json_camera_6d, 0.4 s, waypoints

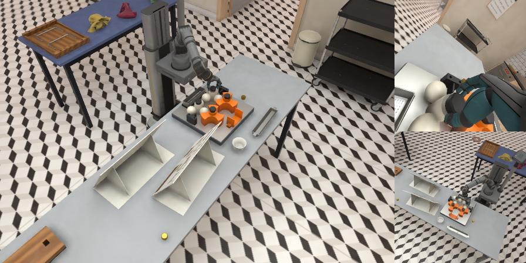R 100 -271 1833, -2 67 74, 90 -32 31, 44, tips 13 11 105, 20 68 106, 5 68 105. Base. Camera 1334, 1 -66 -75
{"arm": {"position": [0.100, -0.271, 1.833], "rotation": [-0.445, -0.668, 0.596, 0.895, -0.318, 0.312], "gripper": 0.044, "thumb": [0.013, 0.011, 0.105], "index": [0.020, 0.068, 0.106], "middle": [0.005, 0.068, 0.105]}, "base": [0.000, 0.000, 0.000]}

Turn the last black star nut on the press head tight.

{"arm": {"position": [0.099, -0.270, 1.833], "rotation": [-0.866, -0.378, 0.328, 0.501, -0.642, 0.581], "gripper": 0.024, "thumb": [0.013, 0.021, 0.105], "index": [0.020, 0.058, 0.106], "middle": [0.005, 0.058, 0.105]}, "base": [0.000, 0.000, 0.000]}
